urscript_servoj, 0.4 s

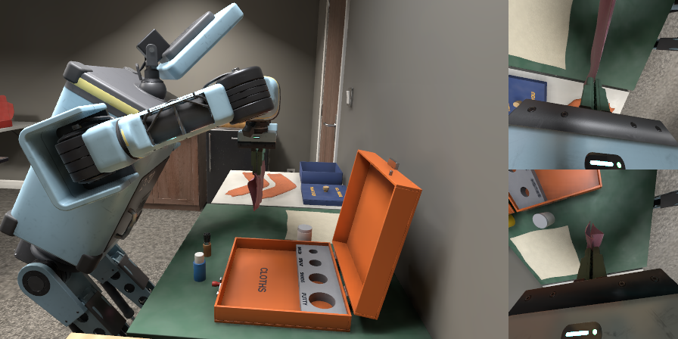R joints 141 1 -96 95 -69 83 5, 405 77 213, 1 1 -100, -100 7 0, 2. L joints 122 62 -76 122 105 -97 -32, 417 258 214, -1 -13 -99, -100 7 0, 2. Torso joints 376. Base. Camera 412 -912 476, -1 97 -25, 100 2 2
servoj([2.4575, 0.0250, -1.6770, 1.6546, -1.2066, 1.4441, 0.0871]) # right
rq_move(250) # right
servoj([2.1379, 1.0850, -1.3306, 2.1301, 1.8243, -1.6880, -0.5545]) # left
rq_move(251) # left
set_torso([0.376])
set_base([0.000, 0.000, 0.0000])

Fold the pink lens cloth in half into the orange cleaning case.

servoj([2.4543, 0.0671, -1.6808, 1.6865, -1.2140, 1.4439, 0.0771]) # right
rq_move(248) # right
servoj([2.1373, 1.0422, -1.3324, 2.1212, 1.8159, -1.6851, -0.5204]) # left
rq_move(255) # left
